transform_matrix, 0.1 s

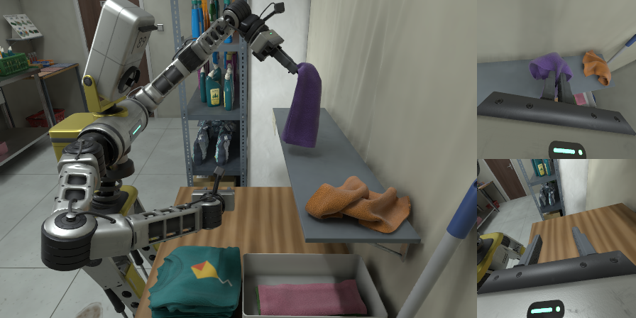R 373 -133 1053, 0 95 -31, 100 0 0, 60. L 587 -55 1394, 73 -26 -63, -34 -94 0, 7. Base. Camera 462 -931 1559, -3 89 -45, 100 3 -1
right matrix: -0.004 1.000 0.001 0.373 0.309 0.000 0.951 -0.133 0.951 0.004 -0.309 1.053; gripper: 0.060
left matrix: 0.589 -0.339 0.734 0.587 -0.212 -0.941 -0.264 -0.055 0.780 0.000 -0.626 1.394; gripper: 0.007
base: 0.000 0.000 0.000

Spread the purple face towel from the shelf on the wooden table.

left matrix: 0.580 -0.314 0.752 0.580 -0.192 -0.949 -0.249 -0.048 0.792 0.000 -0.611 1.420
